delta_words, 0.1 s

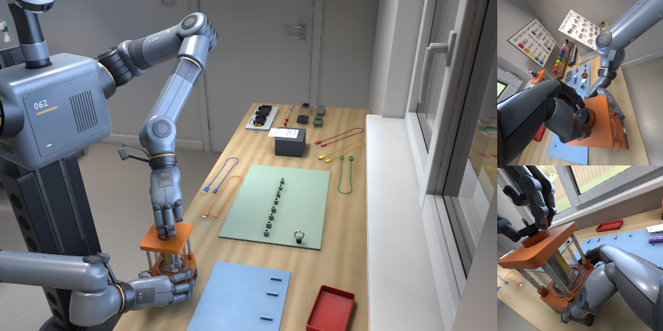R -219 738 760, 10 50 86, 99 0 -12, 93, tips 17 -10 122, 28 99 124, 6 100 125, -17 98 122. L -216 606 791, -1 100 2, -25 -2 97, 35, tips 17 -21 124, 26 -73 125, 6 -73 125, -13 -40 67. Base. Camera 797, -2 49 87, 100 3 0

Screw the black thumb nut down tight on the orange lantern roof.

R left 1 down 3 near 1 tipaway 0 close 15t499524503i505483502m499491500r494495501 L near 3 ccw 25 open 1t500500500i500500500r500500500 B500500500
